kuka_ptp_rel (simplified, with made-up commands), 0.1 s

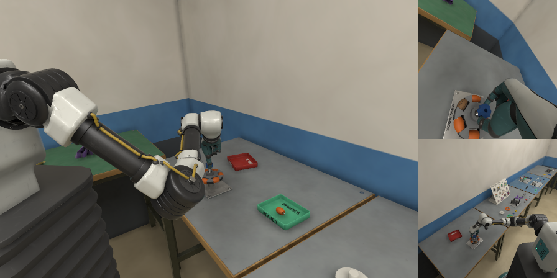R joints 5 43 108 50 -71 -7, 464 -378 104, 1 0 -100, 94 34 0, 15, tips 15 26 124, 15 66 126, 6 45 63, -10 43 56, -22 42 51. Torso joints 433. Base. Camera -394 -622 526, 91 25 -34, 23 -97 -9

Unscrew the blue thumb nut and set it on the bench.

PTP_REL {A1 -2.59, A2 1.30, A3 2.93, A4 -0.15, A5 0.96, A6 2.31}
GRIP(0.4)
